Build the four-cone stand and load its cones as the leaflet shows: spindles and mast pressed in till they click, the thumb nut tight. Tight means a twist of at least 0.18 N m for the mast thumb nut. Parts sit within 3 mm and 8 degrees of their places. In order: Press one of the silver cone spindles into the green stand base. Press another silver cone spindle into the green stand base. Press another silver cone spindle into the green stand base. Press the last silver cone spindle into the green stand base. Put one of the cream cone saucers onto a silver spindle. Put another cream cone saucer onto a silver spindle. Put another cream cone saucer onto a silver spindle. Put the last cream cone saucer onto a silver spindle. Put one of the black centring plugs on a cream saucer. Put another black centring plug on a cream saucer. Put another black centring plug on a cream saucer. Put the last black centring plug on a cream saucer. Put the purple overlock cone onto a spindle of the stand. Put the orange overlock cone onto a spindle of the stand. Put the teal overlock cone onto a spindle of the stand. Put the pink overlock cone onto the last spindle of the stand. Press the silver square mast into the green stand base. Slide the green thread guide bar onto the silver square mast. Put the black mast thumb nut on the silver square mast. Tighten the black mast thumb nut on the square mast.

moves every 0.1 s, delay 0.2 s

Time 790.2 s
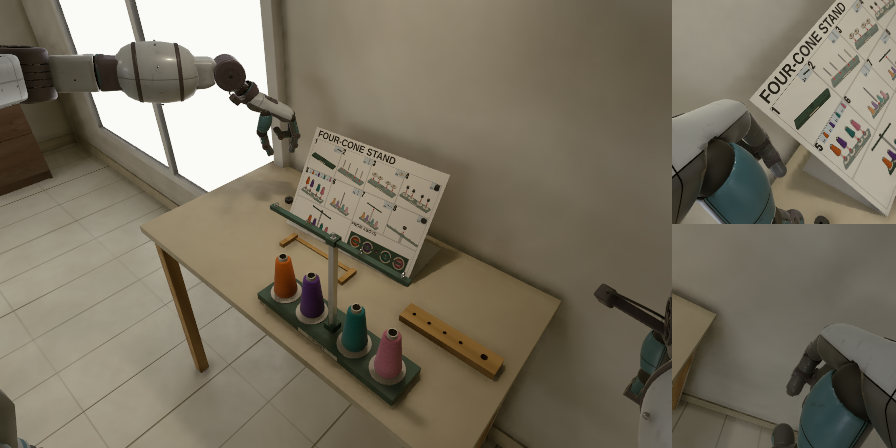C538 R613634334500600500580500561020t524530633i525587635m509554593e528564224 L460650527501600497404500473024t522473653i522411655m508446593e334579476

L503556504502509501500e521526495
L503552502502508500500e520525494
L502541501502505500500
L501529500
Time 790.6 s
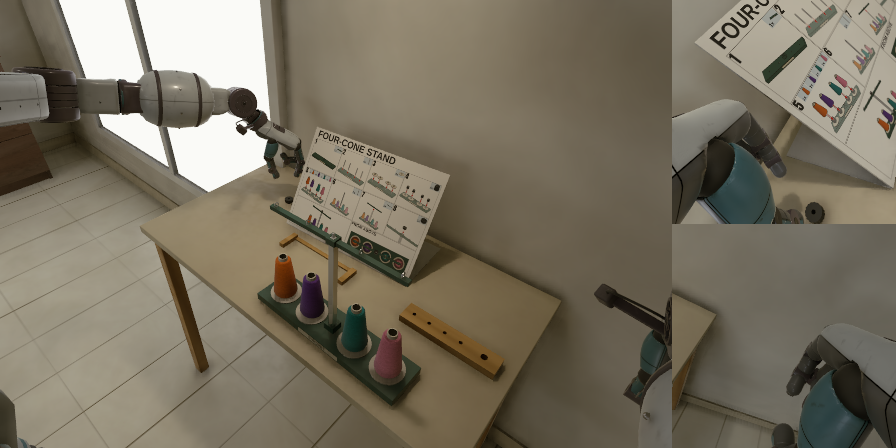C538 R613634334500600500580500561020t524530633i525587635m509554593e528564224 L462671530500600499401499484024t522473653i522411655m508446593e342588475

L500514500
L499505499
hold
hold
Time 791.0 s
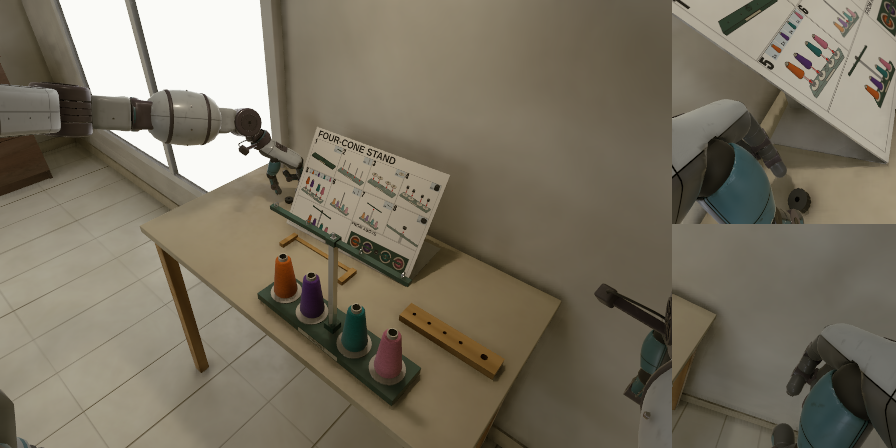C538 R613634334500600500580500561020t524530633i525587635m509554593e528564224 L462684530499600500401499489024t522473653i522411655m508446593e346594473

L500507500t499499501i500503500
L501514501t500499500
L501518500t500493499i501508498m500500498
L500516501t500499500i500502500m500499500
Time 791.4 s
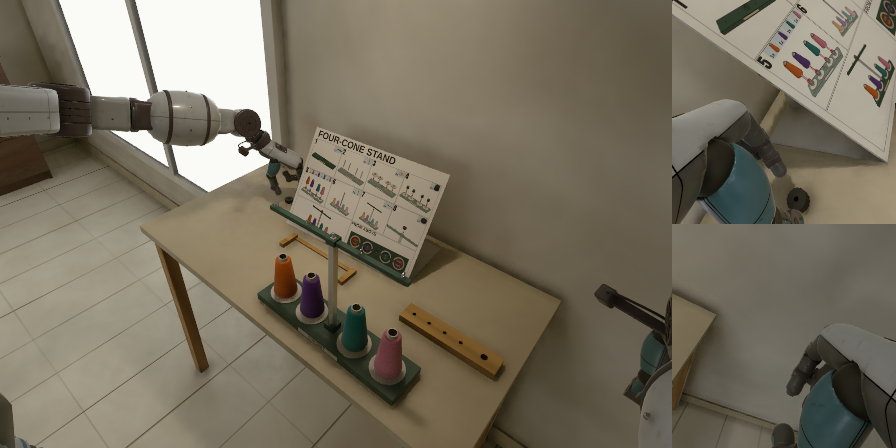C538 R613634334500600500580500561020t524530633i525587635m509554593e528564224 L462686530500600500401500489024t521473653i522412655m508446593e347596472

L499510500t500500501i500499500m500500501
L500504500t500502501m500500501
hold
hold
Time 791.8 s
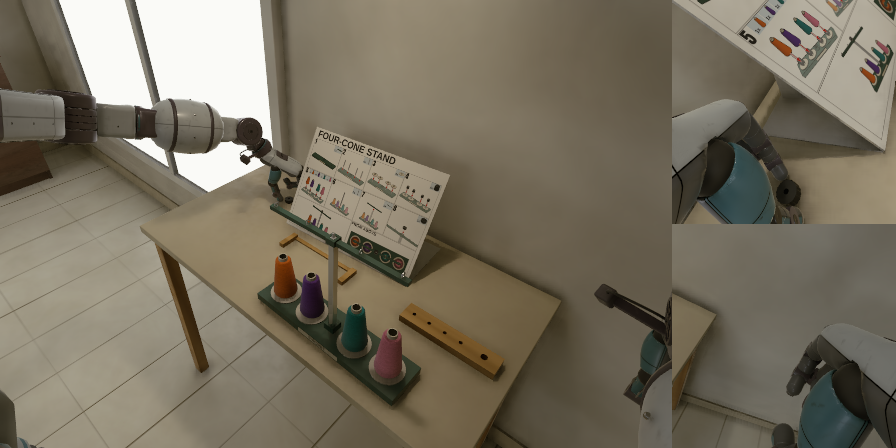C538 R613634334500600500580500561020t524530633i525587635m509554593e528564224 L462691530499600500401499489020t521471653i523415655m508446593e349598472

Lt500497499i500501500
L500501500t500493499i500504500
L500501500t500494500
Li500504500
Lt500497500i501504500
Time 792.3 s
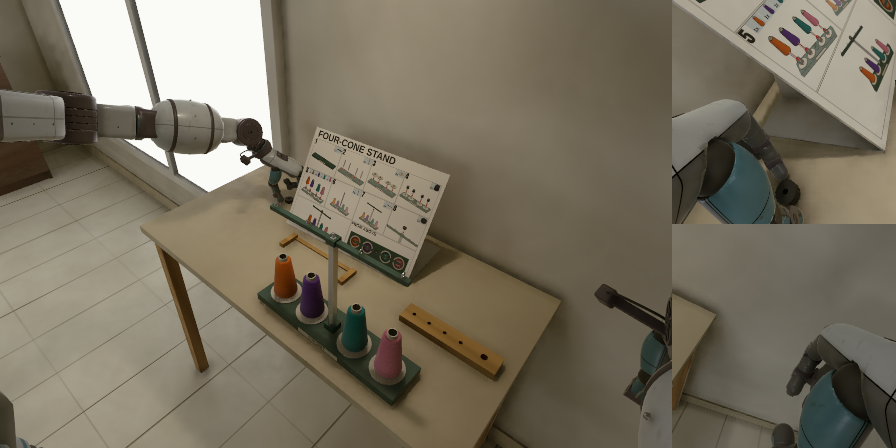C538 R613634334500600500580500561020t524530633i525587635m509554593e528564224 L462691530500600500401500489017t521468653i523415655m509446593e349598472

Lt500496500i501504500
Lt500496500i501505500
Lt500499499i500502499
Lt500495498i500507498m500500498
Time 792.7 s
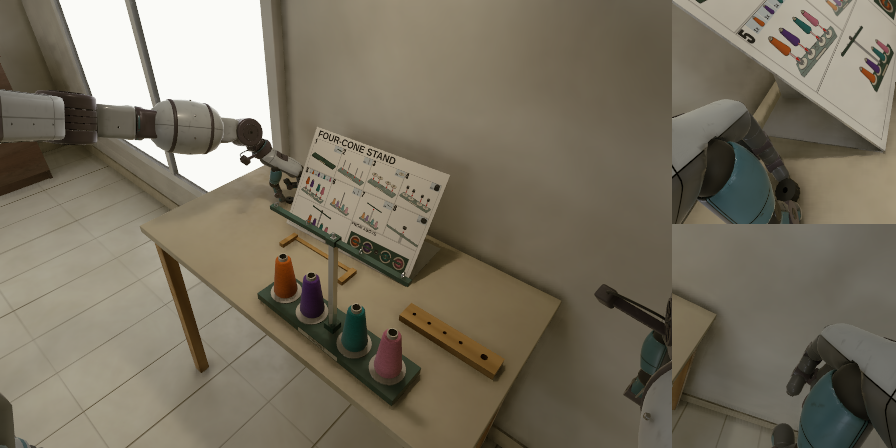C538 R613634334500600500580500561020t524530633i525587635m509554593e528564224 L462691530500600500401500489011t522464653i523418655m509446593e349598471

L500500500t500490497i501511497m500501496
L499492499t501489497
L497482498m500500496
L489471491500501500500m500500496
